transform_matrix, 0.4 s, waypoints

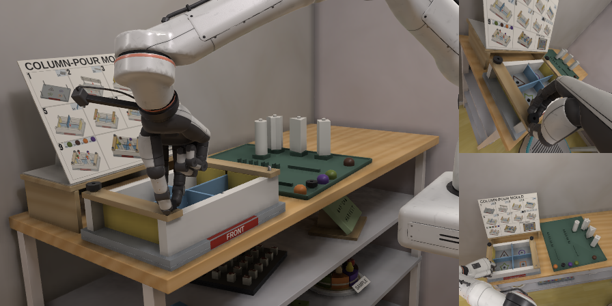R 522 436 128, 1 1 -100, 46 -89 0, 19, tips 15 45 175, 35 83 177, 9 88 177, -14 61 79, -31 60 72. Base. Camera -125 1073 426, 60 -77 -23, -79 -61 -4
matrix: 0.887 0.462 0.011 0.522 0.462 -0.887 0.011 0.436 0.015 -0.004 -1.000 0.128; gripper: 0.019; thumb: 0.015 0.045 0.175; index: 0.035 0.083 0.177; middle: 0.009 0.088 0.177; ring: -0.014 0.061 0.079; little: -0.031 0.060 0.072
base: 0.000 0.000 0.000

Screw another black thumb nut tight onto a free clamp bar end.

matrix: 0.895 0.445 0.002 0.519 0.445 -0.895 0.009 0.433 0.006 -0.008 -1.000 0.129; gripper: 0.024; thumb: 0.016 0.042 0.176; index: 0.035 0.086 0.178; middle: 0.009 0.092 0.177; ring: -0.015 0.062 0.078; little: -0.030 0.059 0.073
